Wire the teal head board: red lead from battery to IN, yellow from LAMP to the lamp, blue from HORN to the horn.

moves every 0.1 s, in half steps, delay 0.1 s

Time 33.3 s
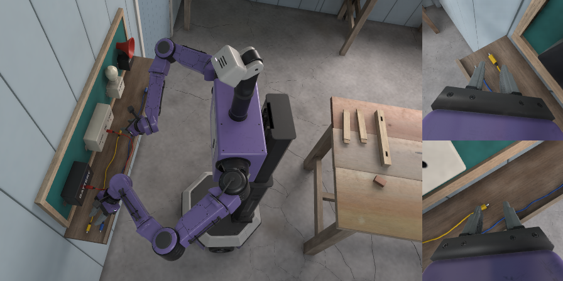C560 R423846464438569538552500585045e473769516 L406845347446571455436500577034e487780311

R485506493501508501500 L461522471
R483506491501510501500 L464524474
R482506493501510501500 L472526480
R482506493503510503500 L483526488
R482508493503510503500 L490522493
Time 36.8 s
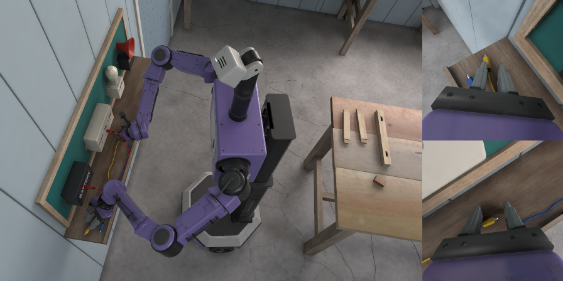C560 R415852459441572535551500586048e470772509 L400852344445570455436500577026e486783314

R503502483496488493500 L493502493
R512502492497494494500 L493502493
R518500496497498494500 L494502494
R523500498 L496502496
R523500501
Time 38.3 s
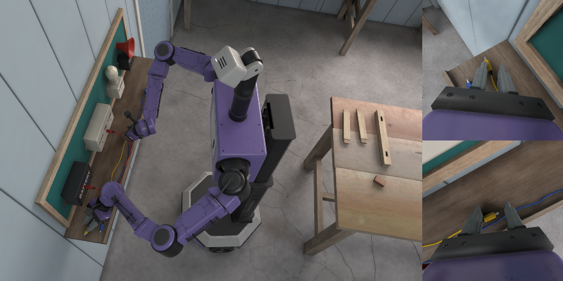C560 R423853458443577529545500589048e472771514 L398853342445571455436500577026e486784314

hold
hold
R500500497500510503500 L500500497501498499504
R500500497501520504500 L499500493
R504500496503532506500 L499500490502498496500
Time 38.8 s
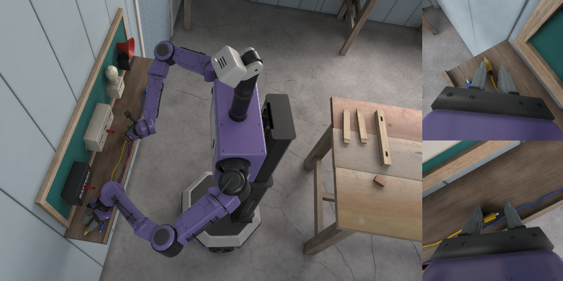C560 R423853458443576531548500588048e472771513 L398853342446571455436500577030e486784314

R506500494504540504500 L497500489
R507500493504544504500e481514451 L496500490503498497500
R507498493504544504491 L497500491
R506500492504542504500 L497502491503498497500
R503498489504540504496 L499502493
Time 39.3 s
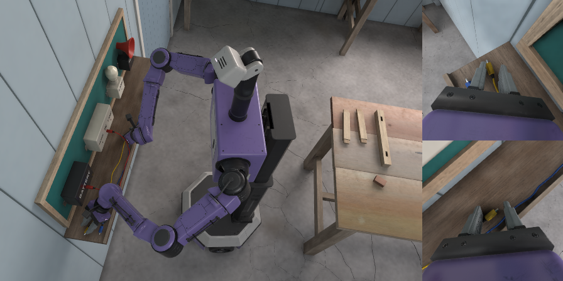C560 R424853457453573550573500568039e467774502 L398853340448573455435500576030e486783314

R500500489503538503500
R500500492501532501500 L500500497
R500500494500520500500
hold
hold
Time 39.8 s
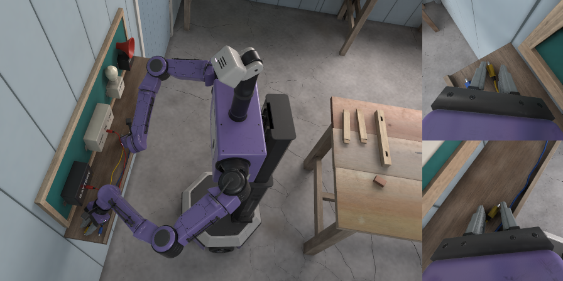C560 R424853455464572559586500552035e465774494 L397853339449573455435500576030e486783314

hold
R500500500500500500465 L500500500500500500470
hold
hold
hold
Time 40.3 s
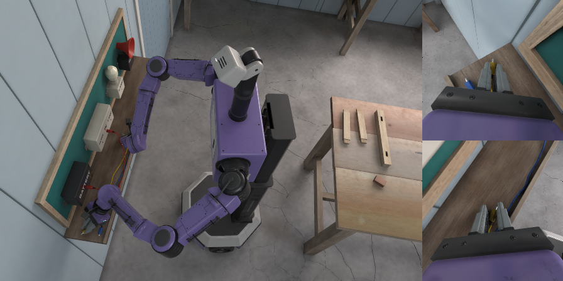C560 R424852455464572559586500552012e465773494 L398853339449573455435500576013e486783314

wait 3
R497502508499504499500e501506504 L508500512500504500500
R495502515499508499500e503506509 L516498526500508500500
R494500525501512499500e504504513 L527496540500512500500
R492500530500512500500 L530494549500514500500
R492500527500510500500 L529494544500512500500
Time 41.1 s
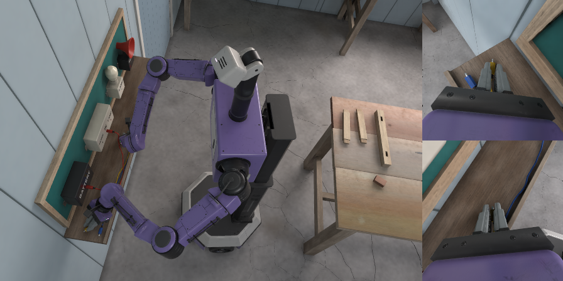C560 R423852458467572561588500547012e466774495 L401852345446573459439500579013e487783313

R494500520500508500500 L523496536500510500500
L514498520
R498500504500502500514
R500500500500502500507 L500500503
hold
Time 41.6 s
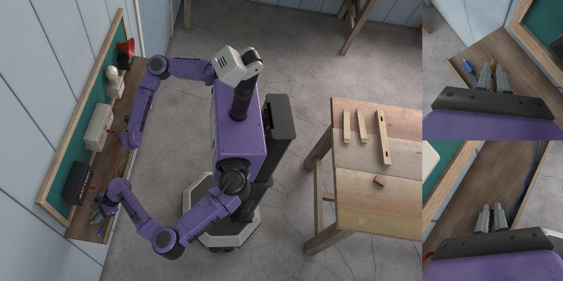C560 R423852461469572563590500544019e466774496 L404852349444573461443500582013e487783312

hold
hold
R503500497
R504500493
R506500489
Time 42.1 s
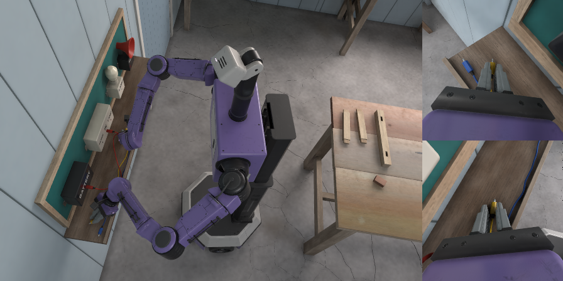C560 R423852461470572563590500543019e466774495 L404852350444573461443500582013e487783312

R506500486
hold
hold
hold
R501500504499500499506
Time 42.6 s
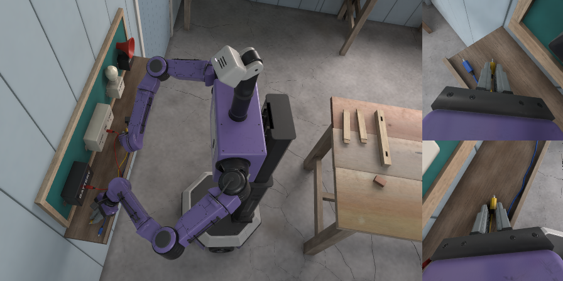C560 R424852459470572563590500543019e465774494 L404852350444573461443500582013e487783312

R501500507
R498500513
R497500514
R494500514
R496500510
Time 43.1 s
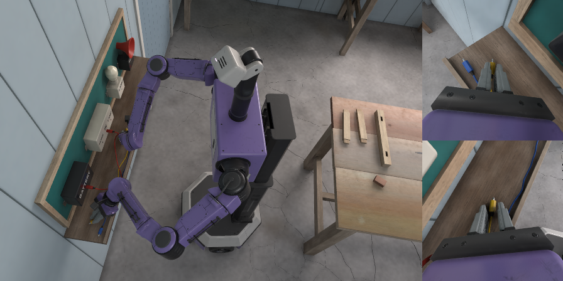C560 R423853461470572562590500543025e466773496 L404852350444573461443500582013e487783312

hold
R498500504
hold
R500500503500500500475
R500500500
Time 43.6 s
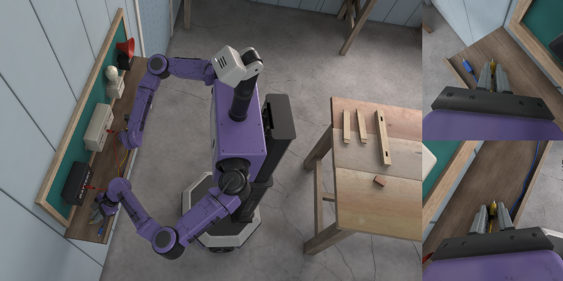C560 R423853462470572562590500544022e466773496 L404852350444573461443500582013e487783312

hold
hold
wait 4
R501500504499496501500 L513486502
R504498507499492501500e505502520 L531472504
R507496516499488499500e509502533 L558460508500506500500
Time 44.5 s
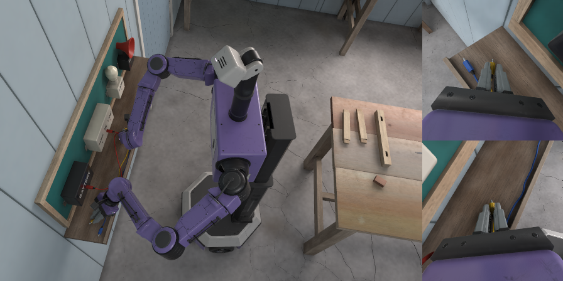C560 R423852462468572561589500546012e466773498 L407849350444573461443500582013e488781311

R509496519499484499500 L582460513499512499500
R509494521500482500500 L604468519500524497500e554484443
R511494520500482500500 L618480525500530497500
R509492521500482500500 L621492542500536497500
R508490523500480500500 L612498565500536497500
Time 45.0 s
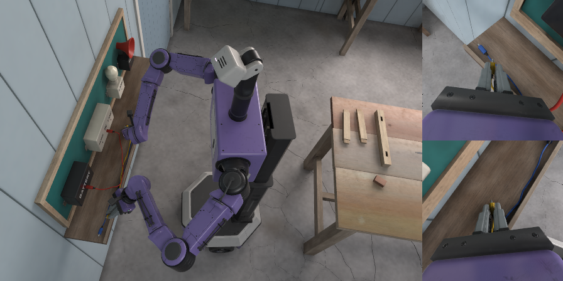C560 R425851466461572557583500556012e469772506 L427844355439574471457500590013e499778300

R509486527500478500500 L588500595500532497500
R509476533500474500500 L565500617500528497500
R508462540500472500500 L542496631500524497500
R506448547500470500500e548472582 L529492635501520499500
R505442551501470501500e557472586 L518486638500516500500e423518590
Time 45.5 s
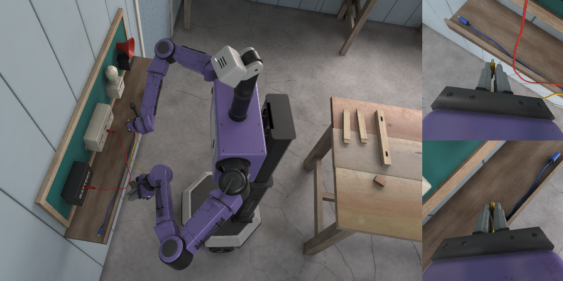C560 R427844474450573547569500573012e475767519 L441843381435575485478501598013e491779307

R504440554501470501500e567476588 L511480639500516500500
R503444558501470501500 L505472639500514500500
R501446559500468500500 L501466637501514499500
R501450559500468500500 L495460637501512499500
R503452555500468500500 L495456637501514499500
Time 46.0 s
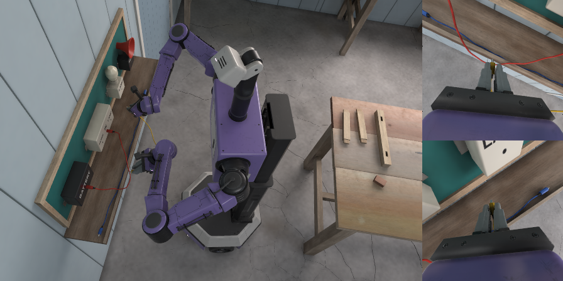C560 R427832487440572534549500587012e491762538 L442836411435575491488501599013e476780331

R506454552500470500500 L493454637500514500500
R507458548500470500500 L488452636501516501500
R509460541499468501500 L483452635501518499500
R511464534500468503500 L474452632501522499500
R509468527500470503500 L453452622501528499500
